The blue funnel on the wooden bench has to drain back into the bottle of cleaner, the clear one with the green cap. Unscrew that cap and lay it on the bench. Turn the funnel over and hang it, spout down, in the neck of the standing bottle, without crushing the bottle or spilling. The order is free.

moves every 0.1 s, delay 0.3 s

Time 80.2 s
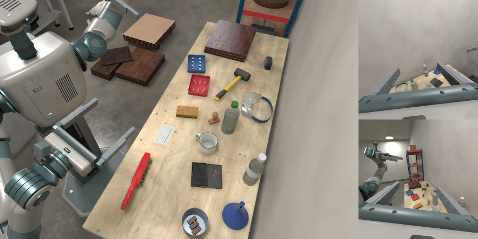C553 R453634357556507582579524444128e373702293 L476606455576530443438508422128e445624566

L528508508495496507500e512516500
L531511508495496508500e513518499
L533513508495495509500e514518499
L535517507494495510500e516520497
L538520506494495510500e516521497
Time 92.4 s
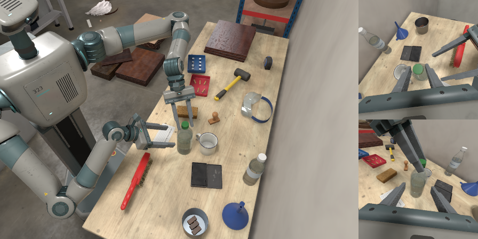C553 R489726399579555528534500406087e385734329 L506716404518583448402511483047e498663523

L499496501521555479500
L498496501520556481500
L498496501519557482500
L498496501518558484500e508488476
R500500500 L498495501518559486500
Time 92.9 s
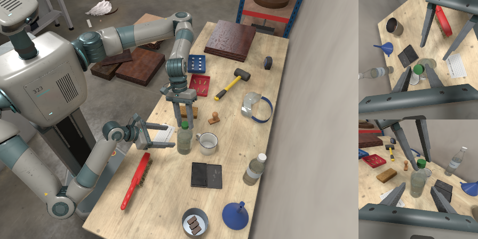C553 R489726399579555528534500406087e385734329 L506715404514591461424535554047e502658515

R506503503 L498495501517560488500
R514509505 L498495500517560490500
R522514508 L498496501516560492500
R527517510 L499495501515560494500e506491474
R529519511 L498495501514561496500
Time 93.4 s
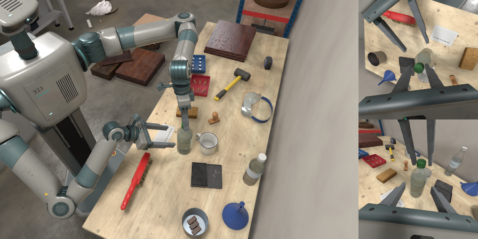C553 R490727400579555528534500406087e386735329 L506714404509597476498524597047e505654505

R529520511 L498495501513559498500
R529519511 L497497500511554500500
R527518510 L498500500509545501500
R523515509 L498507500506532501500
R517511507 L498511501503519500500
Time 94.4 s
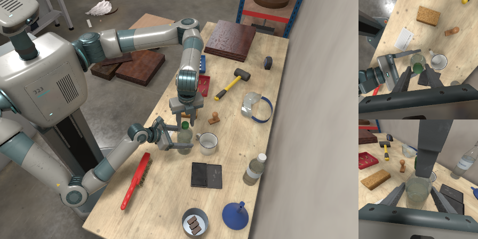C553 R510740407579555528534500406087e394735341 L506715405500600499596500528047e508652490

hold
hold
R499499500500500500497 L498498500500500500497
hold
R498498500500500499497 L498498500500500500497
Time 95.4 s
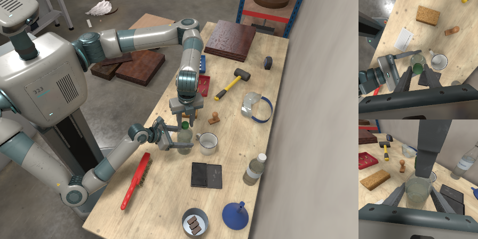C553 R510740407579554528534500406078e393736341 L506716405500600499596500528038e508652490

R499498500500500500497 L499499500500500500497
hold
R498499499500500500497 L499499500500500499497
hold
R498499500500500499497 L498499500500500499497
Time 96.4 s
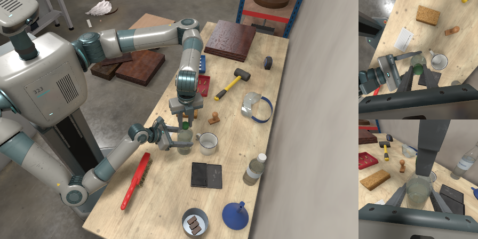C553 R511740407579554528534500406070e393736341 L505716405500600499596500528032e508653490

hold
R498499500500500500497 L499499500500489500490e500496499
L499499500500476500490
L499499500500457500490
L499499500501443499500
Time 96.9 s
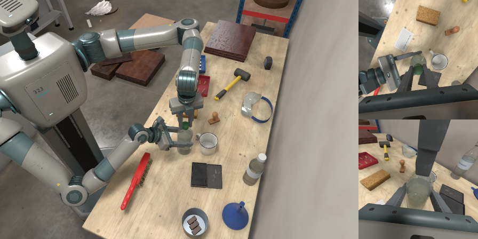C553 R511741407579554528534500406070e394736341 L506716405500600499596501528031e508653490

L499499500501432499500
L499499500500427500500e500497496
L499499500500426500500
L499499500500425500500
L499499500500425500500e500497497
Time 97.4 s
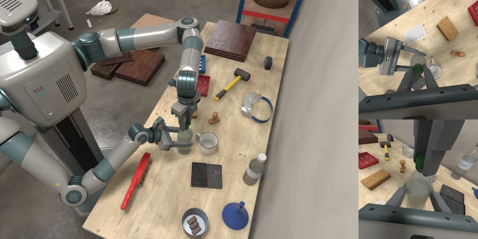C553 R511741407579554529534500406070e393735341 L505715405500600500558500582031e508651490

L499499500500425500500
L499499500500426500500
L499498500500426500500e500496497
L499498500500425500500
L499498500500425500500
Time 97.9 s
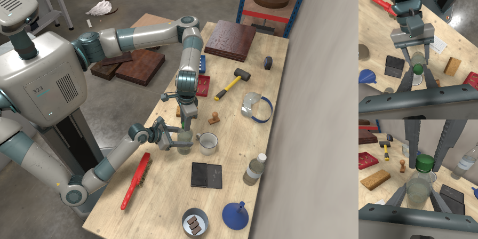C553 R511741407579555528534500406070e393735341 L506715405500600500457500590031e508650490

L499499500500425500500e499494498
L498498500500426500500
L498498500500426500500
L498498500500425500500
L499498500500425500500
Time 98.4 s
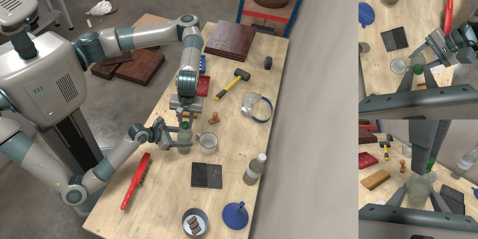C553 R511741407579555528534500406070e393735341 L506715405500600500400500507031e508648490

L499498500500425500500e500496498
L498498500500426500500
L498498500500426500500
L498498500500426500500e499493499
L498498500500425500500
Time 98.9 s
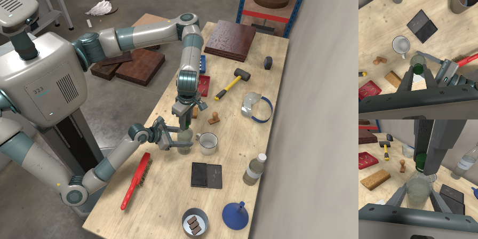C553 R510741407579555528534500406070e394735341 L506715405499600500445500417031e508646490

L499497500500426500500
L499496500500433500500
L499495500500443500500
L498497500500462500500
L498498500
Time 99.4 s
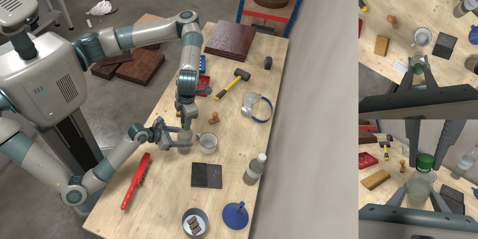C553 R510741407579554528534500406070e393735341 L506715405499600500545500411031e507644490

hold
L499499500500498500500
hold
hold
L498489500
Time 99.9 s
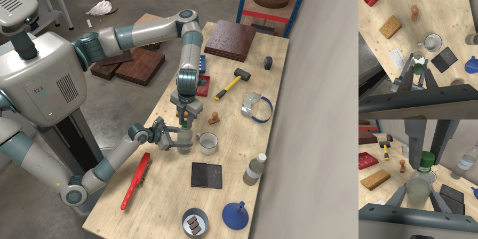C553 R510741407579554528534500406070e393735341 L506714405499600499578500437031e507643491

L498479498501502499500
L496471488501510499500
L494472476501521499500e501485472
L491487462501535499500e503492458
L490505451501545500500e504501449
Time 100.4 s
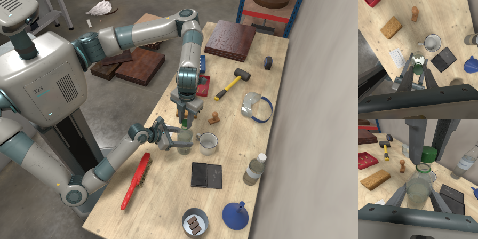C553 R510741407579554528534500406070e393735341 L506710405500600499577500436031e507642491

L488520445500551500500e504511444
L488525442500553500500e502515442
L488527442499554499500e499516442
L488528443499554499500
L488531445499554499500
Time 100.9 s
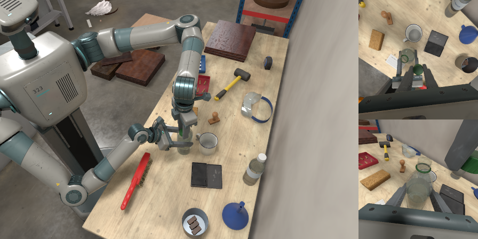C553 R510741407579554528534500406070e393735341 L502709388500600501533501406031e508640474

L488535446499554500500
L489543450499554500500
L490551455499553500500
L492561466499548500500
L494568478499542499500
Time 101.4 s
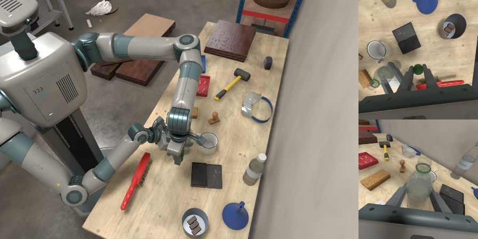C553 R510741407579554528534500406070e393735341 L498722365500600501458501409031e506647451

L496569489499534499500
L498564496499527499500
L499554499499519500500
L499543501499512500500e496525494
L499531501500507500500
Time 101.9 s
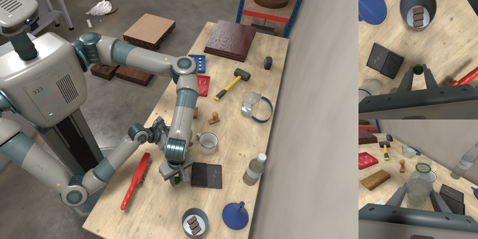C553 R510741407579554528534500406070e394735341 L496748354500600500413501451031e503663437

L498522500
L498513500
hold
hold
hold
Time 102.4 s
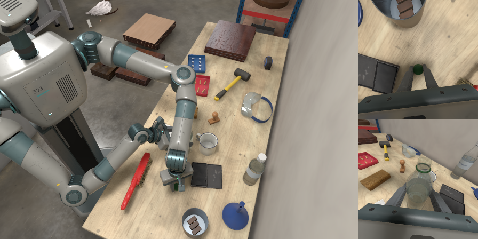C553 R510741407579554528534500406070e393735341 L496764354500600500407500464031e502672435

L499500500500500500525
hold
hold
hold
L500494501
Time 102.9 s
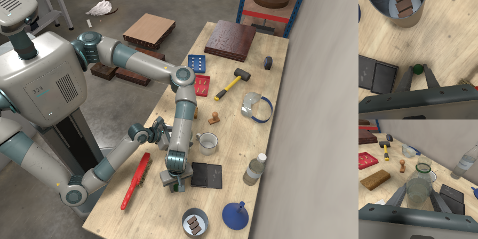C553 R510741407579554528534500406070e393735341 L495765353500600500407500464052e502673435

L500485501
L502469499497499498500
L507453495494497496500
L516440491489495493500
L526433488485493491500
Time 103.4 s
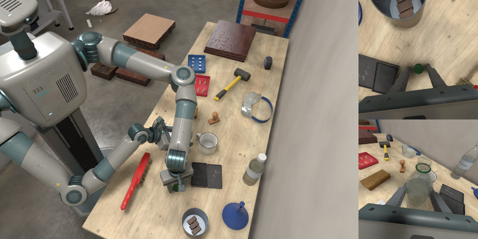C553 R510741407579554528534500406070e393735341 L496763354500600500407500464056e502673435

L539437483482492489500
L553447477480491488500e507481524
L566462473479491488500e505492519
L573475470479492488500e503501512
L576485470480492488500
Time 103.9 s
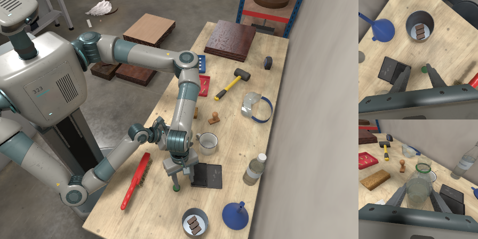C553 R510741407579554528534500406070e393735341 L506739349512598482410503456056e505661444

L575491471481493489500
L569494474482493490500
L559496478484494491500
L546497482487495493500
L534498486491497494500
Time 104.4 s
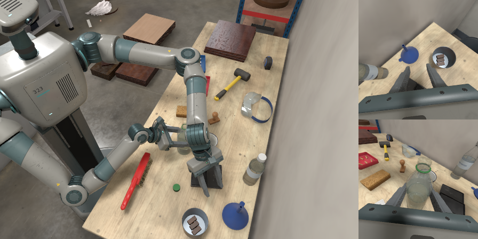C553 R510741407579554528534500406070e393735341 L536730336529586458416502446056e507661449

L521499491494498496500
L510499495
L503499498
hold
hold
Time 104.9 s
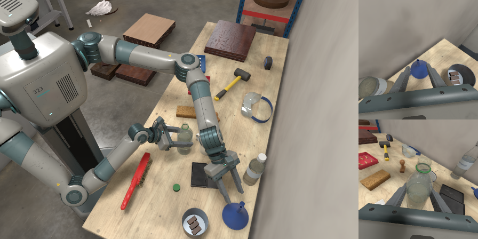C553 R510741407579554528534500406070e393735341 L553730330538577448419500441056e506666448

hold
L502507494500500500472
L506516488
L510526481
L513531478
L512529479
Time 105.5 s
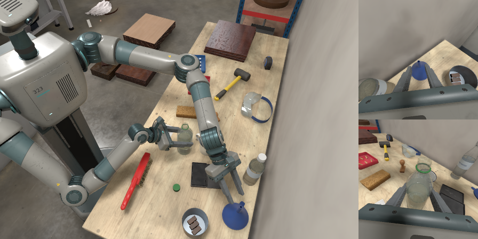C553 R510741407579554528534500406070e393735341 L554731329539576448420500441030e506667447

L509522484500500499500
L505512491
hold
hold
L498499500
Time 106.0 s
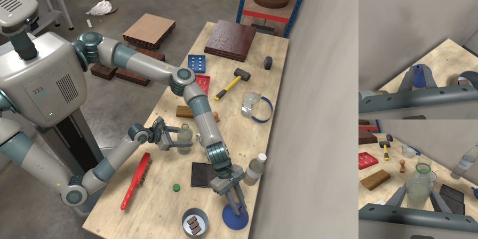C553 R510741407579554528534500406070e393735341 L559742321538576448419500441028e502675435

hold
hold
R499499500500500500540 L498499500500500500495
R499499500500500500540
R499498500500500500540 L498498501500500500495
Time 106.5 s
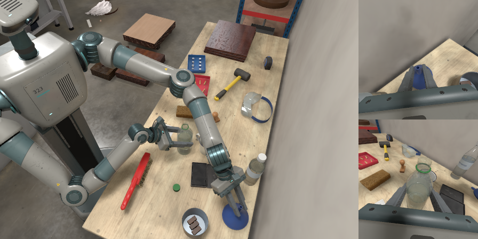C553 R510741407579554528534500406070e393735341 L559743320539576448419500441028e501676434

R498498500500500500519
L498498501500500500495
hold
hold
hold
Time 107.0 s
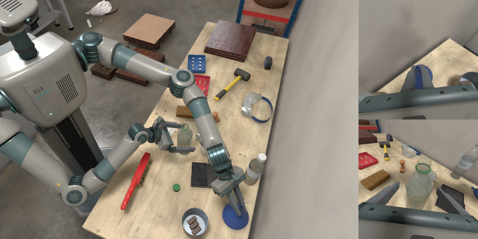C553 R511740407579555528534500406128e393735341 L559743321539576448419500441016e501676434

R497496499 L498493500500500500495
R492490497 L498482500
R486481495 L497465501e503480500
R479471493 L496448505499499500500
R473462490 L494436514496496502500
R467455488 L491431527492491506500
R464450488501501500500 L488436544488486509500
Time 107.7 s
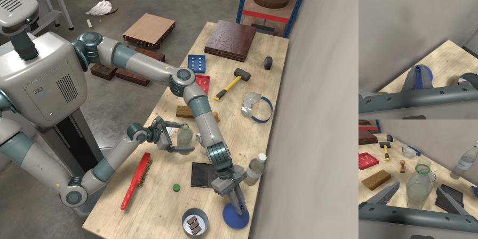C553 R509738406579555528534500406128e393735340 L559739320538576448419500441016e501673434

R464446489504501500500 L484447558484482513500
R472444492510503501500 L482459569481480515500
R483445496520505503500 L480467574478478517500
R496449501528507506500 L479473577477478519500e501508594
R507456505534508507500 L479476578476478520500e494509593
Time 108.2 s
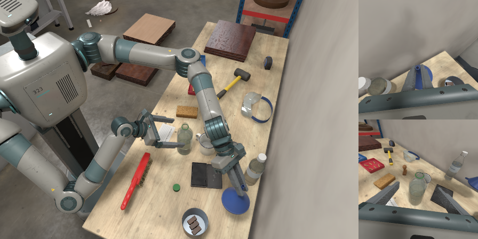C553 R496721402579554528533502406128e393731333 L556714332540573444429486431016e508661453

R514463507536508509500 L479476578477479521500e488507590
R518469509536507509500 L478476577477479521500e481509590
R520471510536507510500 L478475577477480521500e475507588
R522472510536506511500 L478475577476481522500e468505588
R522474510535505512500e515501529 L478476578476482523500e462500586
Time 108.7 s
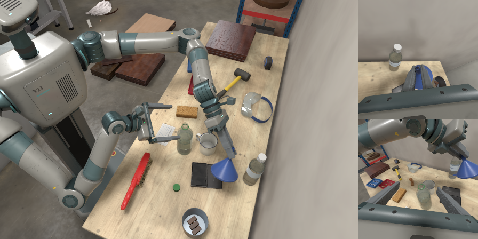C553 R495701402579547540523539411128e396730338 L549702364541564435461448424016e508663492

R522474510535504513500e514493515 L479475578476482523500e455496584
R521474510535503514500e514489509 L479476578476483524500
R521473510535502515500e514485502 L478475577476484524500
R520473509533501516500e515484500 L478475576476485524500
R520474509532500516500e514481494 L479475575477486524500
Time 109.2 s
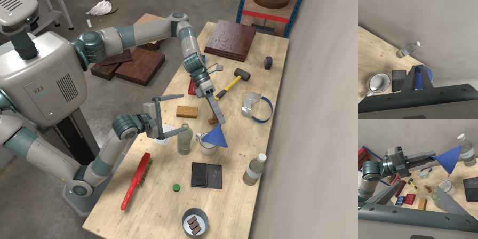C553 R504690406575535555507580440128e402731350 L541693396542553427501419441016e496664528

R518476508528500515500e513480491 L481477569479488523500
R516480507525499514500e511482494 L484480561481490520500
R512484505519499511500e509486498 L487484548485492516500
R508488504515499509500e507490500 L490487536489494512500
R505491502510500506500e505493499 L493491523493496508500
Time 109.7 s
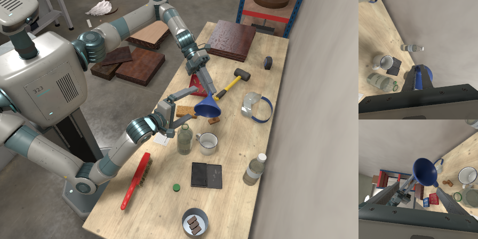C553 R514680410570522568485598483128e407724349 L534683427542543420539412474016e470658558

R502495501505500503500 L495495512
hold
hold
hold
hold
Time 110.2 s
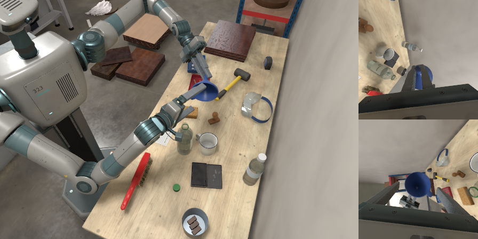C553 R518675412567516573473596504128e410720348 L530678441542537417556417491016e455655568

hold
hold
R497499499
hold
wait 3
R503499506500500500492
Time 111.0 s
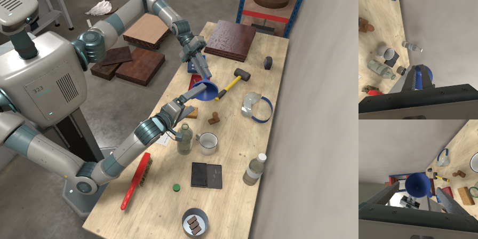C553 R518675412567516573473596504128e410720347 L530679442542537417556418491016e454655568

R508501513e506492503
R515503522e510487503
R520505526e512482501
R521505528e514480502
R520504526e513482506
R516503521e511486507
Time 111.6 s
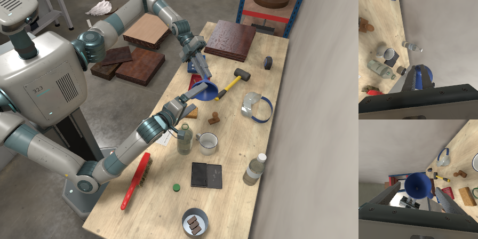C553 R520676415567516573473596504120e411718348 L530678442542537417556418491016e454655568

R511502515e509489506
R505501508e506493503 L498498499499500500500
Re503495501
R499498501
L498498500500500500500
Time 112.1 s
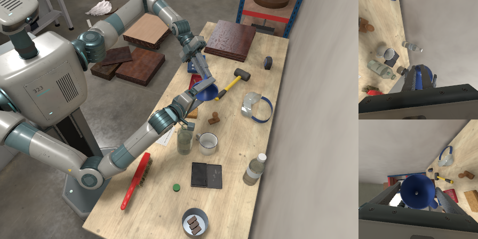C553 R529678425567516573473596504120e416712349 L530679442542537417556418491016e454655568

L498499500
R498499500
R498499500500500500497
hold
R498499500500500500497
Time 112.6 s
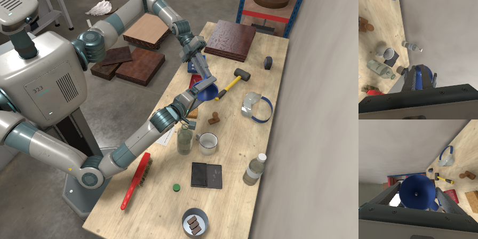C553 R529678426567516573473596504120e416711349 L530678442542537417556418492016e454655568

hold
R498499500500500500497
hold
R498499500500500500497
hold
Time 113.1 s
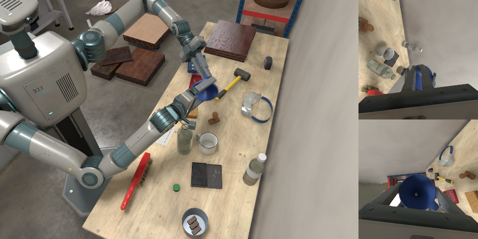C553 R529678426567516573473596504111e416711349 L530679442542537417556418492016e454655568

R498499500500500500497
hold
R498499500500500500497
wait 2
L498498499500500500540
L498498499500500500540
L498498499500500500532
R498498500500500499497 L498499500
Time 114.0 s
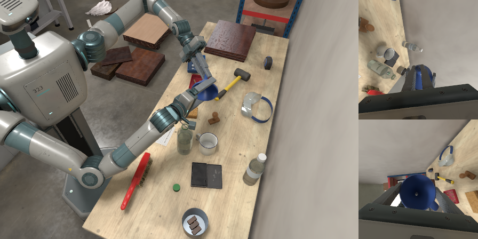C553 R529678426567516573473596504109e416711349 L530679442542537417556418491016e454655568

L496497505
L494495514
R497499498497500499497 L489493525502502496500e476506513
R494500496492500497500 L482492535506507490500
R491501493483501495500 L476495532510513482500
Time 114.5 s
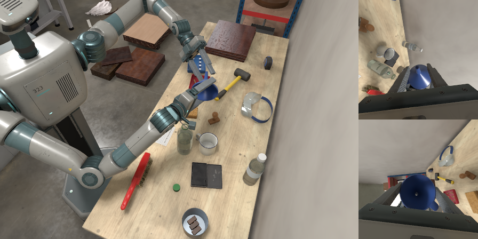C553 R530678426567515573474596504108e416711349 L530678442542537417556418491060e454655568

R488502489475501493500 L474501520514519475500
R486502486468501492500 L475508504516523470500
R485504484464499492500 L477512493517525467500
R484505483462498493500 L479515487517526466500
R483504483461497494500 L479515484516526465500e511514495
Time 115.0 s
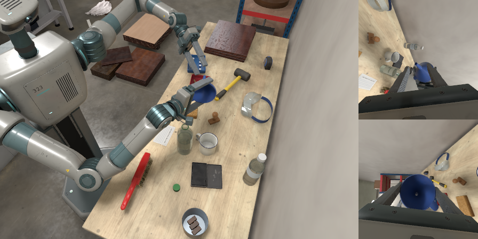C553 R527679424568526568479597485108e417708345 L523677454538539416536410475060e442658574

R482504483460495496500 L479516483515527464500e513514494
R482503483460494498500 L479516482514527464500e513512495
R482503481460492500500 L480516482513527464500e514509494
R482503481461491501500 L480516481512527464500
R481502481462489502500 L481516481511528464500
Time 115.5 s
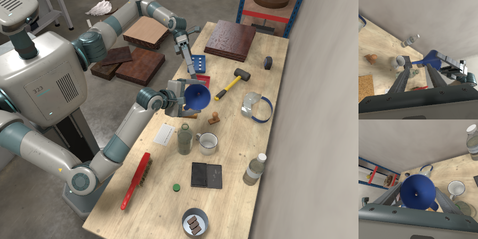C553 R521681418570552549489576436108e419691335 L515684448526542413477415452060e444664573

R480502482463487504500 L482516481511528464500
R481501483465487505500 L483516481510528464500
R483501485469487506500 L484515481510527464500
R486501487475489505500 L487514482509526466500
R489500490482491504500 L490513483508523470500
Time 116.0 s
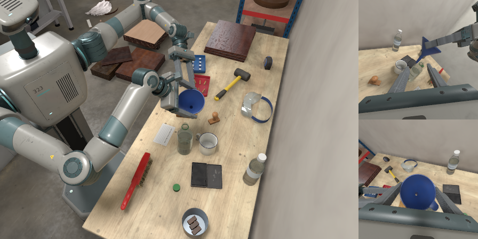C553 R514683410563574524500531405108e422668332 L508691441514546412423449461060e450667571

R491499493489494503500 L493511486507519475500
R494499496494496502500 L496508489506514481500
L497505493504509488500
L498502496
hold
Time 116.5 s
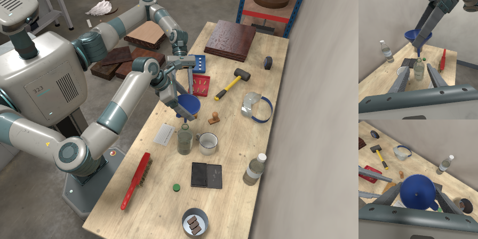C553 R510684406556583508512501401108e424654335 L504697434507551415401492487060e457666566

L498499499500500499500
hold
hold
hold
R500501501
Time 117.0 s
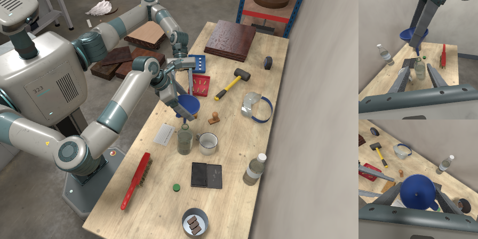C553 R509684406555583508514500401108e424654335 L504698433506553415400500493060e460665565

R501503501
R501505501
R499505500
R498508500
R498511500
R498510500
